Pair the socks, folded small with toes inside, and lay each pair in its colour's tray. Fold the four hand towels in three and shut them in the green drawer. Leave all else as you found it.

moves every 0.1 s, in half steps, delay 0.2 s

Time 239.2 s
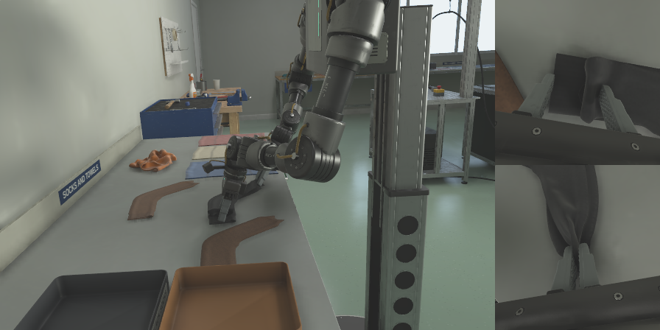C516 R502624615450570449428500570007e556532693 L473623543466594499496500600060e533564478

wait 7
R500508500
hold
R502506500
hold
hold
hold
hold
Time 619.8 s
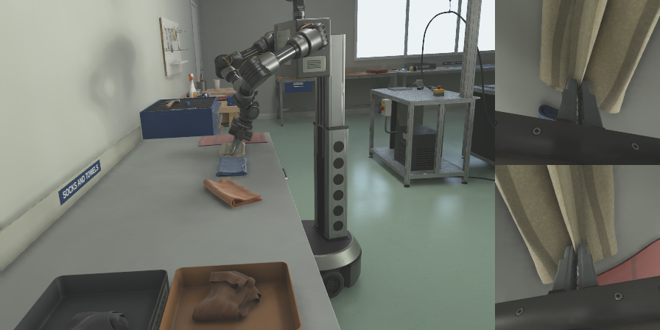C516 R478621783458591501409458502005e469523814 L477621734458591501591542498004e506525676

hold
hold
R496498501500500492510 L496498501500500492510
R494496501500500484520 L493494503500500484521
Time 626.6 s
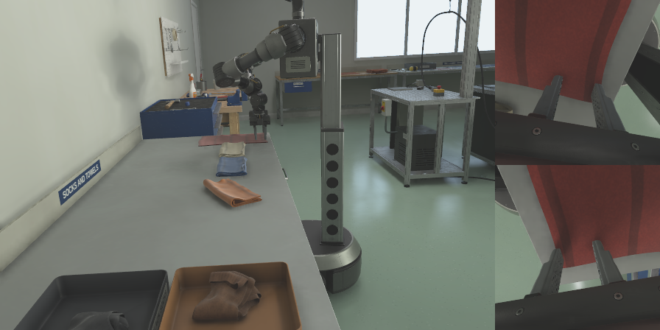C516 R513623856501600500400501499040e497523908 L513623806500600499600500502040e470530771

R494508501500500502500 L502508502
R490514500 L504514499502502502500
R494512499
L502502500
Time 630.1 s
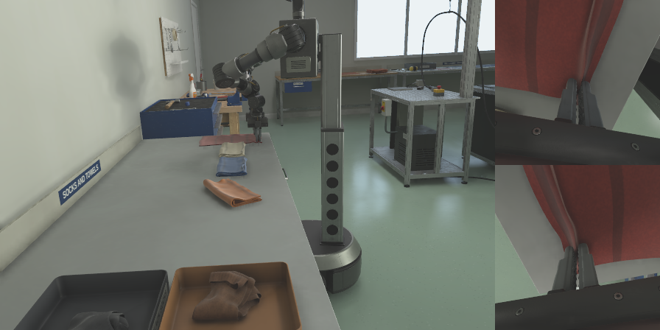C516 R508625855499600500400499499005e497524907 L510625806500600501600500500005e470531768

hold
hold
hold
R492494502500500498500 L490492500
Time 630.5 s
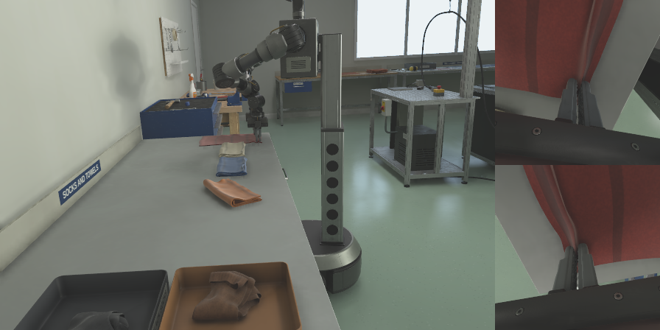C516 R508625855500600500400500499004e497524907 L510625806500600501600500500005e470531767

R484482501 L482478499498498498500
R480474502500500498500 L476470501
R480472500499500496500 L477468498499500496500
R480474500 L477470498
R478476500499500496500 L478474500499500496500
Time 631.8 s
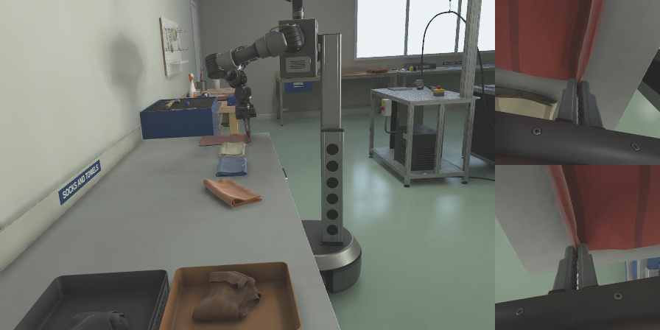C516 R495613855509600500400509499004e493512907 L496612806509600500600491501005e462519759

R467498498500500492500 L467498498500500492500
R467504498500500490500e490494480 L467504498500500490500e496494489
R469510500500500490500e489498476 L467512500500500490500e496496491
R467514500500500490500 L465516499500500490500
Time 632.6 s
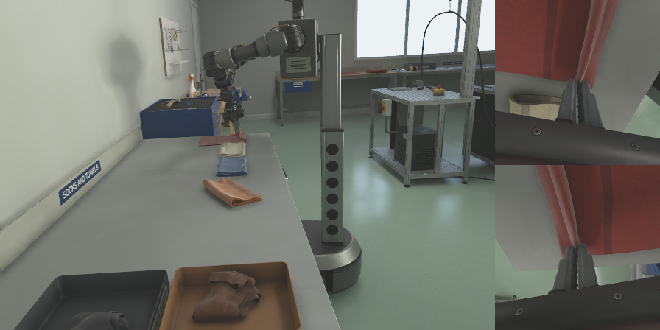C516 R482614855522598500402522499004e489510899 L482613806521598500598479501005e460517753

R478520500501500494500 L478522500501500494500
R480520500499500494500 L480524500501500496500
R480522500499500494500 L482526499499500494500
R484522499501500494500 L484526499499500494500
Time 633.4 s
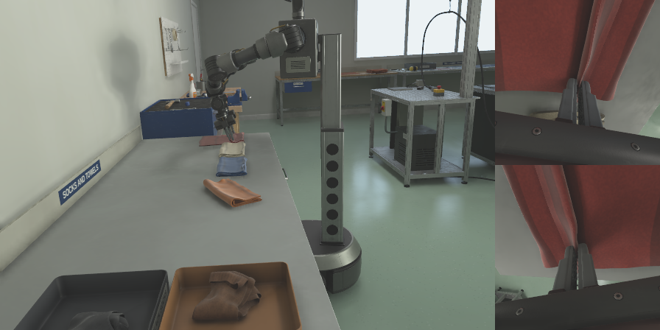C516 R473622855531595500405531499004e486516887 L474622806531595500595469501005e462522756

hold
R502500502499500506510 L502498500501500506510
R506498501500500512521 L506496501500500510520
R506496501501500514500 L506496501501500514500
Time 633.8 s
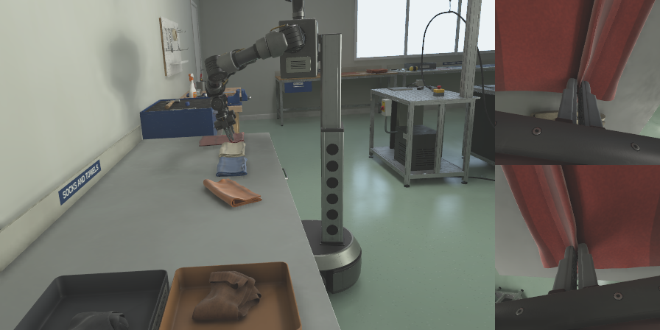C516 R473622855531595500405531499004e486517887 L474622806530595500595470501005e462522756

R504494499499500515527 L505496503501500514526
R500494500499500515500 L502496502501500514500
R498496500499500515513 L500496502501500514512
R498498498499500515500 L498496500501500514500
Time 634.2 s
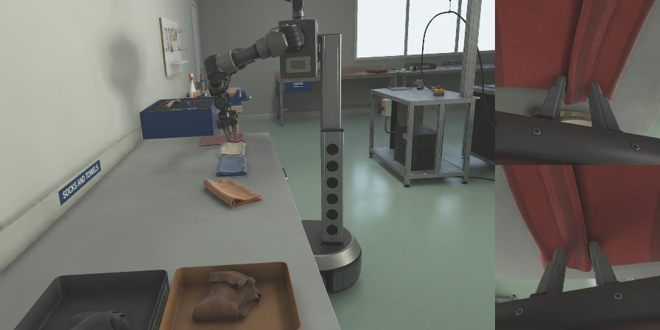C516 R474622855522598500402522499037e488515893 L475622806522598500598478501038e462521754

R496500499501500514500 L496498501501498514500
R494500499500500512500 L492500500500500512500
R488500500500500510500 L487502498500500510500
R480500500500500508500 L480502500500500508500
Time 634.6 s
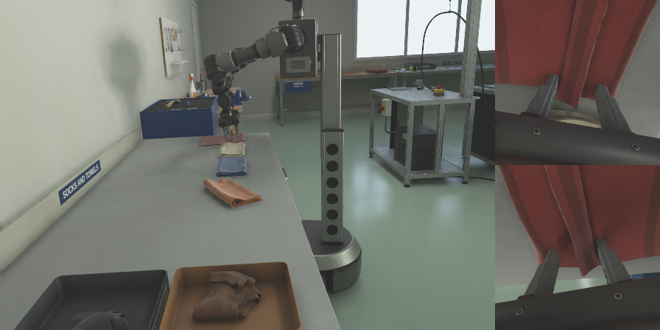C516 R474621855512599500401512499050e489515897 L474621806512599501599488501050e461520754

R471502499499500506500 L471502499499500506500
R463502499499500506500 L463502499499500506500e498486509
R459502498500500508500 L459502500500500508500e498486509
R455502498500500508500 L455502500500500508500e499492504
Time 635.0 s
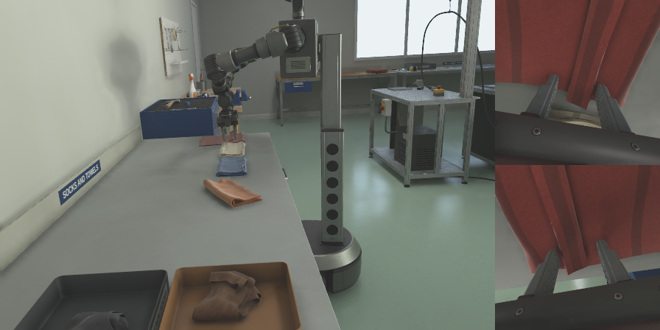C516 R470621855506600500400506499050e489515898 L470621806506600500600494501050e461520754

R453500499502500508495 L453500499499500506495
R447494500e488490472 L447494498
R441486499500500502490 L438486498500500502494
R435484500 L434484496500500502500
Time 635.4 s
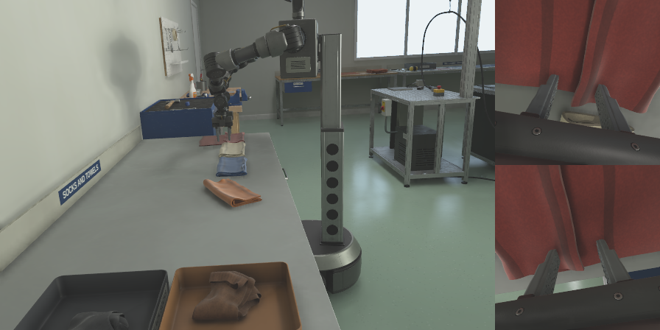C516 R461622855501600500400501499050e488515895 L461622806501600500600499501046e461518756

R433484501 L432484497
R433494501 L438494498
R439504501 L445504498
R445518498 L451516499
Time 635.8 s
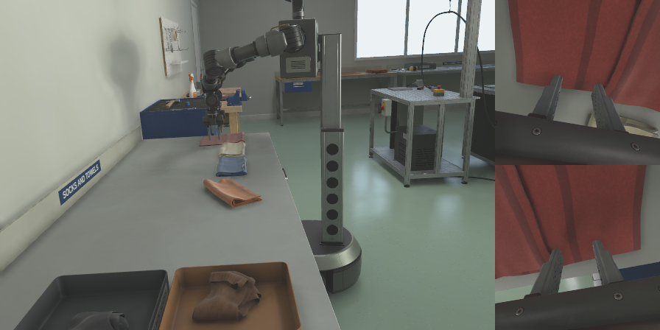C516 R448619855500600500400500499040e485513887 L448619806500600500600500501040e460515757

R449522500 L457522500
R467516498 L473518499
hold
hold
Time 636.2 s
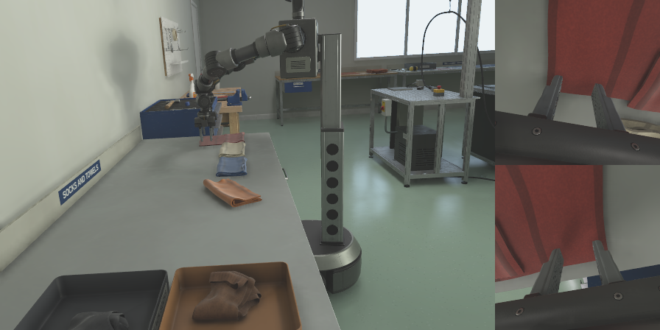C516 R436621855501600500400501499040e484518874 L438621805501600500600499501040e462517761

hold
hold
hold
R498510500 L500510500
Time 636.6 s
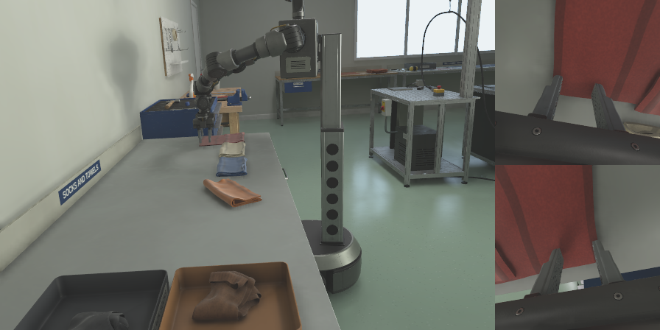C516 R434622855500600500400500499040e484519871 L437622805500600500600500501040e463518762

R500518502 L500516502
R502516502 L500514502
hold
hold
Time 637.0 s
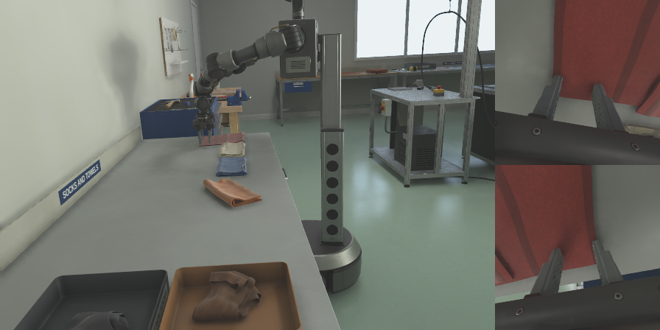C516 R434624855500600500400500499040e485521870 L436624805500600500600500501040e463519763

hold
L500502500
R500504500 L500504500
R500508500 L502506500
R500510500 L500508500
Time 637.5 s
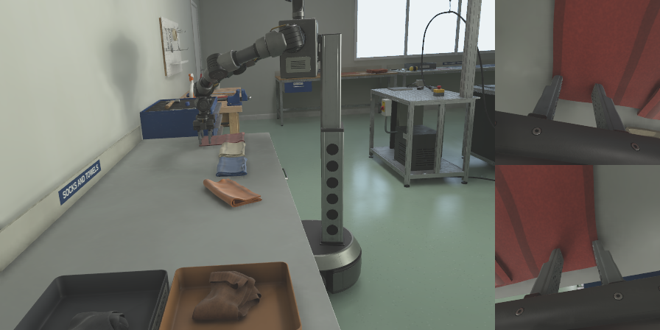C516 R434625855500600500400500499040e485521870 L436625806500600500600500501040e464520763

R500510500
hold
R500508500 L500508500
hold
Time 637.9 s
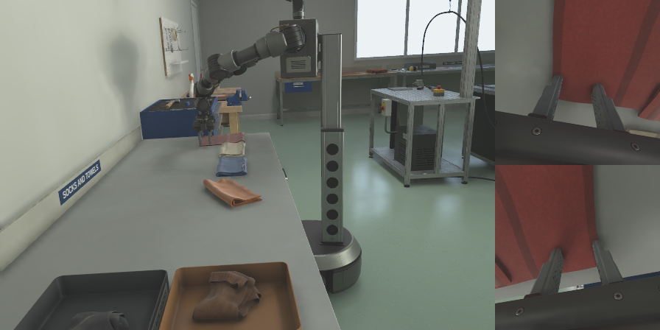C516 R434625855500600500400500499040e485522868 L436625806500600500600500501040e464521764

R502510500500500500492 L502508500500500500492
R506510499 L506508501
R510508500500500500490 L510508500500500500490
R512510500 L510508500500500498492
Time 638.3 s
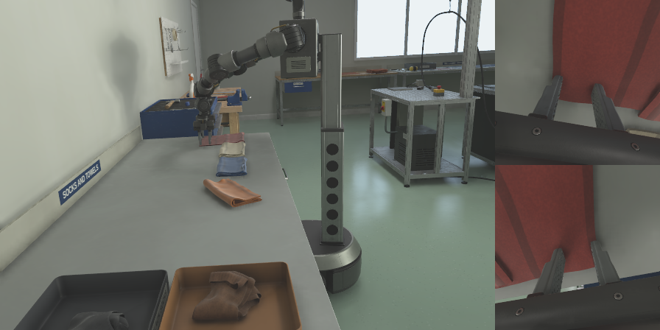C516 R435625855500600500400500499033e485522869 L437625806500600500600500501033e464521763

R511510502500500498490 L510508500500500498490
R513508502 L510508500500500500492
R513508502500500500492 L512508500500500500490
R515510501500500500492 L514508499500500498492
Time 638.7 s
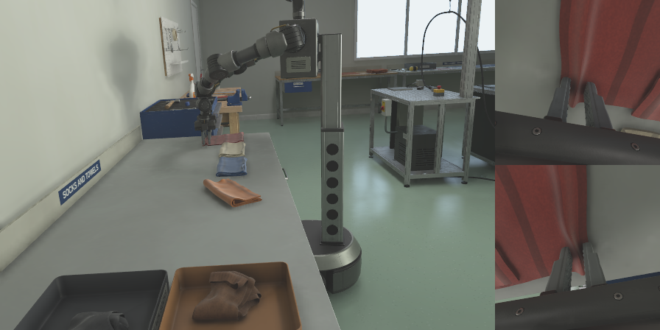C516 R436625855500600500400500499016e485521872 L438625806500600500600500501020e463520762

R513510502 L512508500500500498495
hold
R506508501
hold
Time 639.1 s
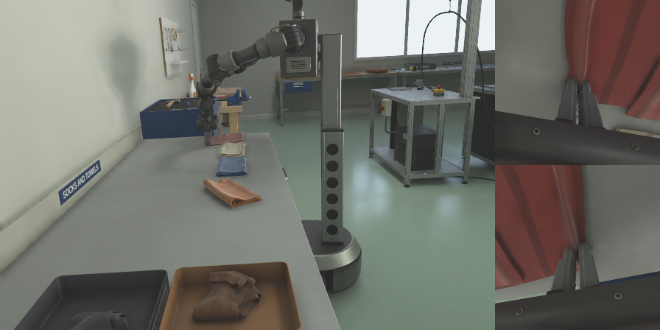C516 R438625855499600500400499499007e485520875 L441625806500600500600500501005e463520761

hold
L502506498500500500490
hold
hold
hold
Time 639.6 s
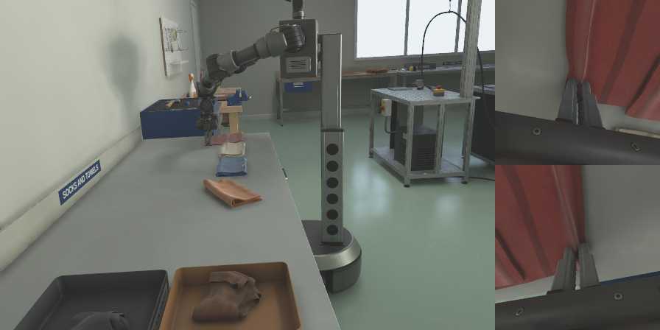C516 R438625855499600500400499499007e485520876 L441625806500600501600500501004e463520761

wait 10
R504508501500500498497
hold
hold
hold
hold
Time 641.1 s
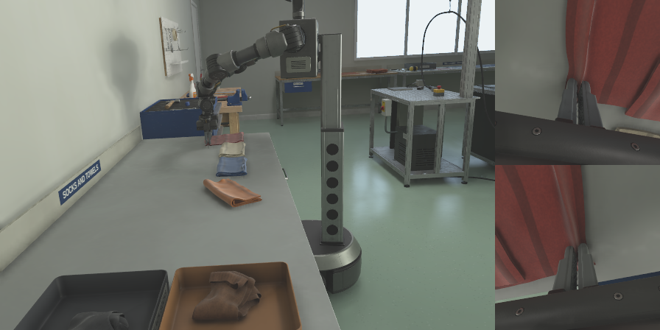C516 R439625855499600500400499499005e485520876 L441625806499600501600500501004e463520761

hold
R502508502500498498504
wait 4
R510496500500500500500 L508494498
R516482501500502502500 L514482499498502502500
R521470502501502504500 L518474501
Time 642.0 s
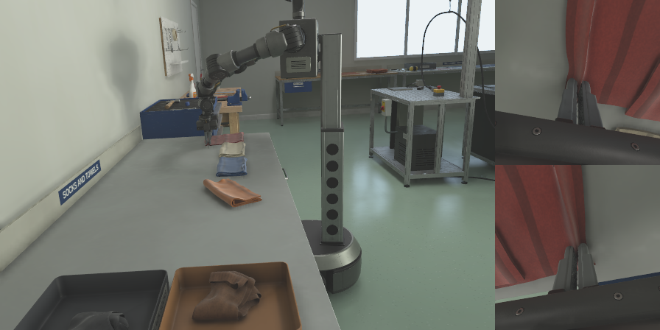C516 R439625855500600500400500498005e485520876 L441625806499600501600500501004e463520761

R523466502501500504500 L522470500499500504500
R526470499501500504500 L522472500499500504500
R526472499501500504500 L522474500
R527476501499500506500 L524478499499500506500
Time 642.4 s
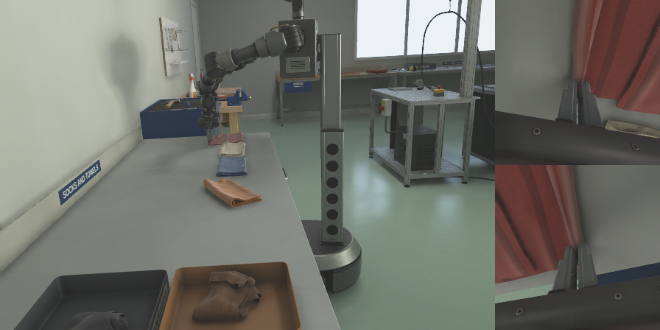C516 R442620855497600500400497499005e485515884 L444621806498600500600502501004e461517758

R529478501500500508500 L527480501500500508500
R531478500500500508500 L529480501500500510500
R533478500500500510500 L529480501500500510500
R535482501500500510500 L531482500500500512500
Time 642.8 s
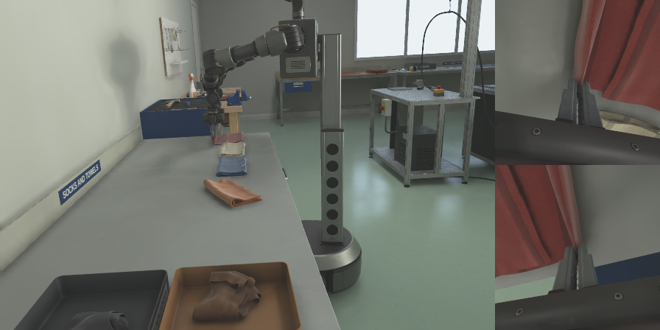C516 R448615855493600500400493499005e487511893 L449616806493600500600507501004e460514755

R536484499500500510500 L533486500500500510500
R535488499500500510500e510488529 L533490500500500510500e500492510
R535492501500500512500 L533494500498500511500
R535498501498500513500 L535498499498500513500
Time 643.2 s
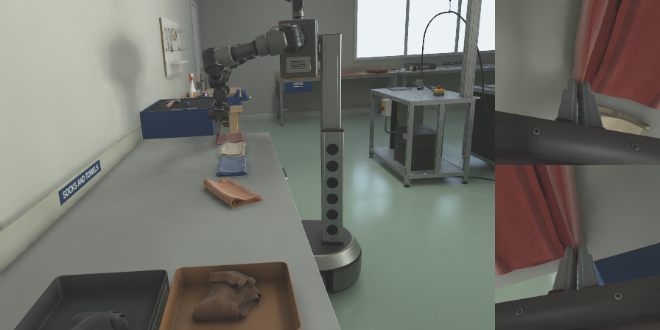C516 R455611855486599500401486499005e489509900 L455612806486599500599514501004e459513754

R535506499498500513500 L535502499499500515500
R535512499501500514500 L535508499501500514500
R535516499501500514500 L535514499501502514500
R533516500501500514500 L533516500499500515500
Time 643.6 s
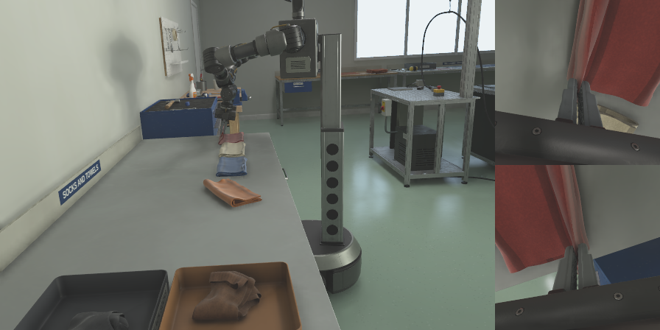C516 R462611855477597500403477500005e491509905 L462612806478597499597522501004e460513757

R531518500501500514500 L531516500499500515500
R529520501500500512500 L529516501500500512500
R527522501500500510500 L527518501500500510500
R523522502500500508500 L524518499500500510500
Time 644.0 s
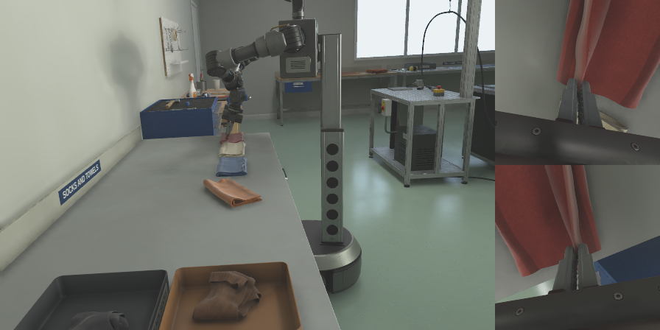C516 R468613855469595500405469499004e493513908 L468614806469595499595531501004e463517763

R522522500500500508500e511524506 L522520500500500510500
R520524500500500508500e511524504 L520522500500500508500
R518522501500500508500e511524504 L518520501500500508500
R512516500 L512514500
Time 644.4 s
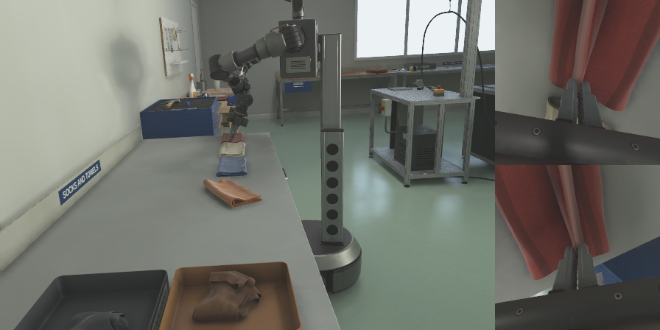C516 R473618855462592500408462500004e496519909 L474618806462592500592538501004e466522768

hold
hold
hold
R498496500500500492510 L498498498498500492510
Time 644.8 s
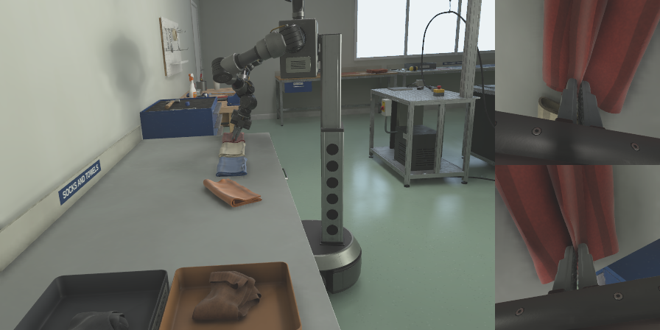C516 R476621855458591500409458500005e497522910 L476621806458591500591542500004e468525771

R494492501499498484520 L494496499499500484521
R494492499500498480500 L492494500501500482500
R496494499500500480529 L496494499502500479531
R500494498500500480500 L500494500502500479500
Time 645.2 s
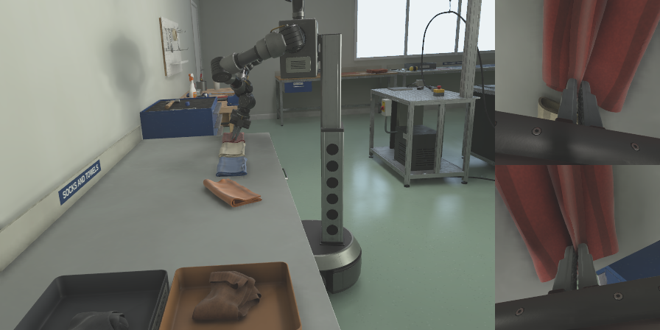C516 R475621856463593500407463499009e496520909 L476621806463593499593537500006e467524769

R502494500500500480513 L502496500500500480516
R504496501500500480500 L504496501500500480500e490486478
R504498501500500480500 L506498501500498480500
R508500500501500484500 L508500500501500484500
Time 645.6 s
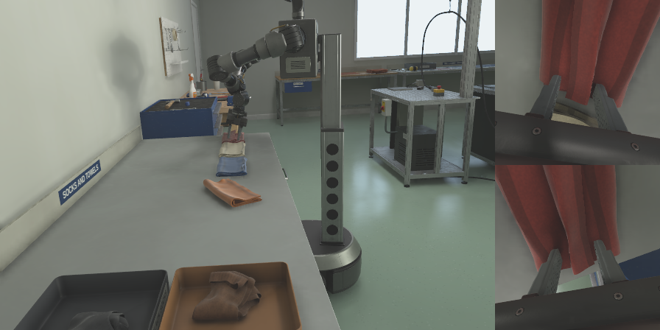C516 R475620855477597499403477499050e494517908 L475620806477597499597523500051e464522762

R514500499502500487500 L514502499502500487500
R526502499500500490500 L524502499500500490500
R533502500500500490500 L535502499500500490500
R541504502500500490500e500500500 L541502502500500490500
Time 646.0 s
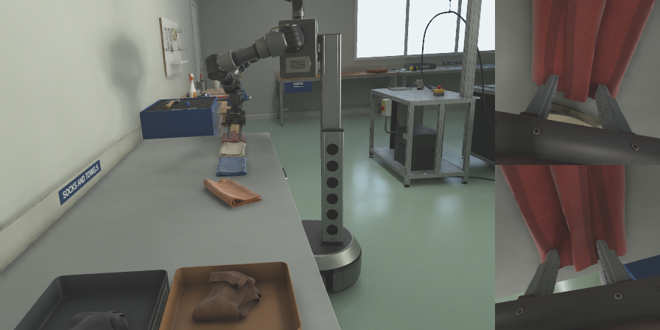C516 R477620856488599500401488499050e493516906 L477620806488599500599512501051e462520759

R545504500500500490500 L545504502500500490500
R545502500500500490500 L545504500500500490500
R545500500500500490497 L542500498500500492496
R542494504497500494500 L540492498503500493500
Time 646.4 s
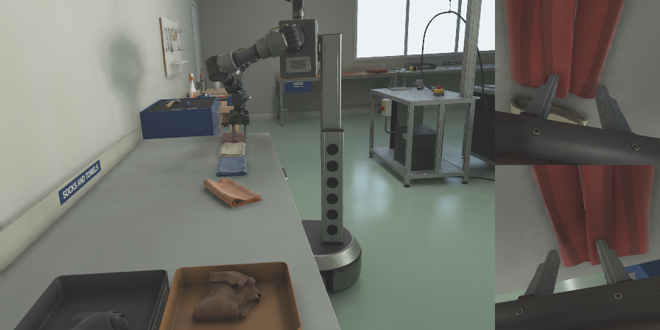C516 R484620856495600500400495499050e493516906 L485620806495600500600505501051e463523759

R540486507495500497500 L540486496506500497493
R538472509494500499496 L539474491506500499500
R537462511494500499493 L540462486506500501497e493482497
R539452515494500499500 L539452482506500501500e490470500
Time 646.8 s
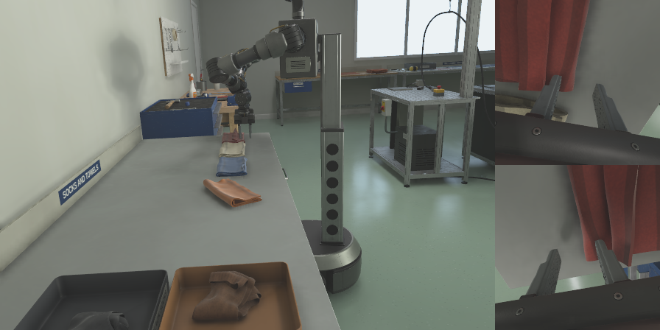C516 R493619856500600498400500499047e495516909 L493619806500600502600500501044e464524758

R538450517494500499500 L539450482506500499500e489460506
R525468512 L526468489
R511488504
L500500498500500500500
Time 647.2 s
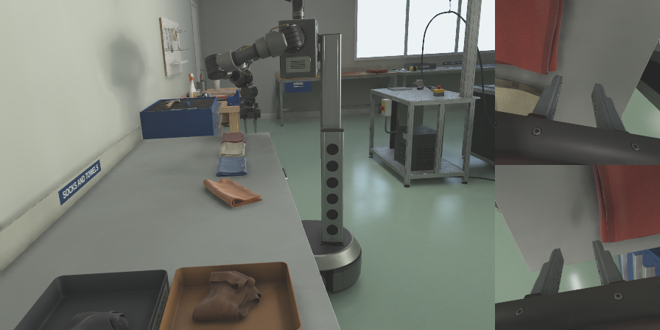C516 R501610859500600494400500499040e498511917 L501610802500600506600500501041e462519758

L498500498
R498500500
hold
hold
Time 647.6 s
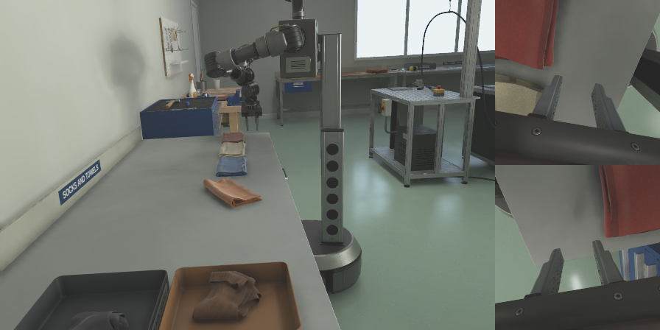C516 R502609859500600493400500499040e499510918 L502609802500600507600500501041e462518758

hold
R500500502 L500500502
hold
hold
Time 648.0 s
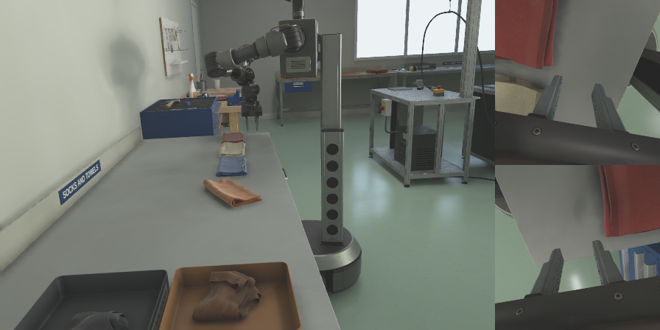C516 R502609860500600493400500499040e499510918 L503609802500600507600500501041e462518758

hold
B497500498
B486500494
B472500489
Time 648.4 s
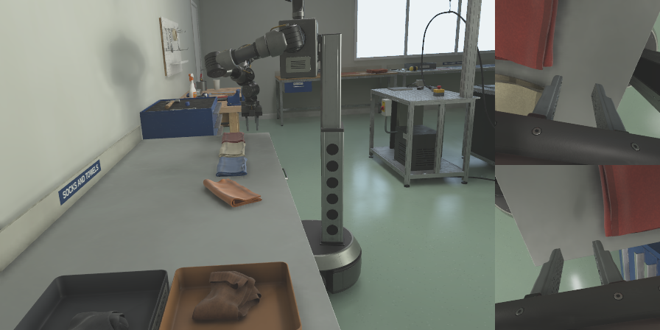C516 R502609860500600493400500499040e499510918 L503609802500600507600500501041e462518759

L508496498 B459501484
B449501479
B442501477
B440501476
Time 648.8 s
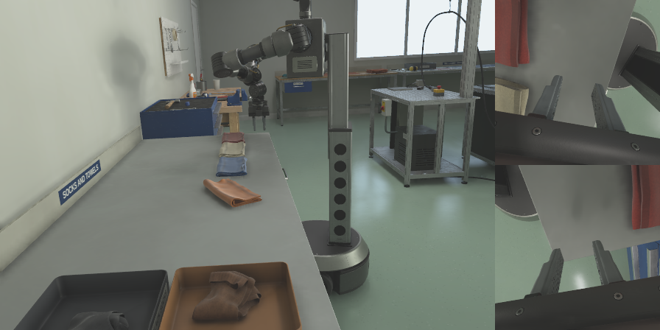C516 R517609860500600493400501503040e513510919 L516609802501600507600500497041e471518760

B442501476
B449501479
B457501483
B469501488
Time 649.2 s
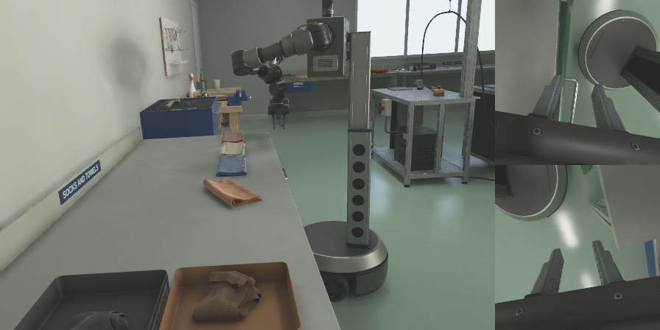C516 R547608859499600493400500510040e547510917 L542608801500600507600500490041e493518762

B484500495
B492500504
B487500518
B474499535
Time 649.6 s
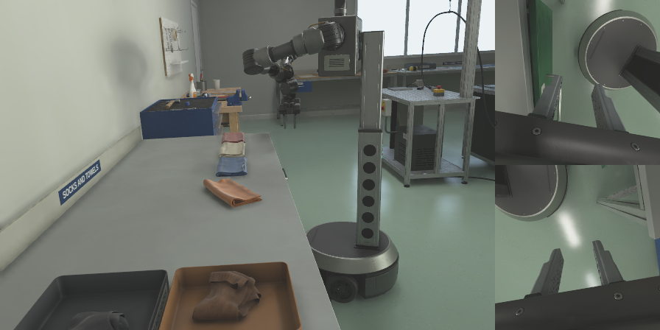C516 R561608857499600493401499513040e565510916 L553608800500600507599501487041e505518763

R506496494 B461498551
L516494489 B453498561
R516494490500498502500 B449497565
B449497566
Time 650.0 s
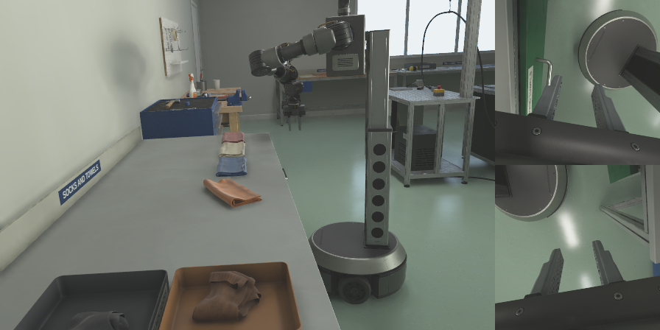C516 R561609848501600493400501504040e563510906 L559609791501600506600499497041e518517748

B453497561
B461498549
B472499535
R498500504 B485500518
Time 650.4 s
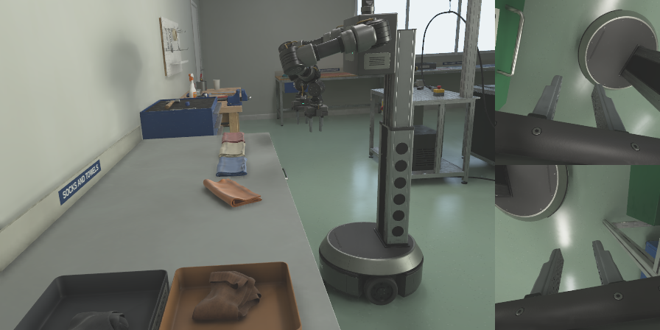C516 R575608826501600493402500481040e561510886 L585608769498600507598501518041e548518722

L500500502
R496502504 L496502504
hold
hold
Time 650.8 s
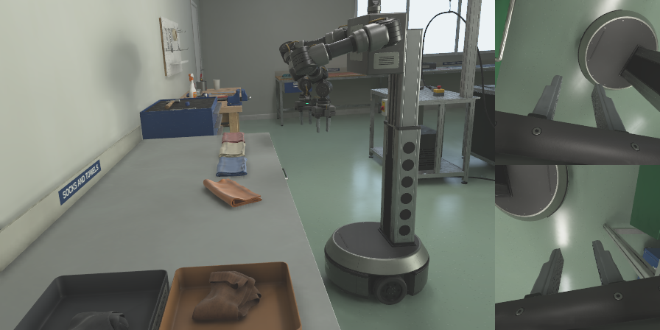C516 R578608822501600493403500477040e562510879 L591608766498600507597501523041e560518715

hold
L500502496500500502500
L482522491498502514500
L460546487495506526497
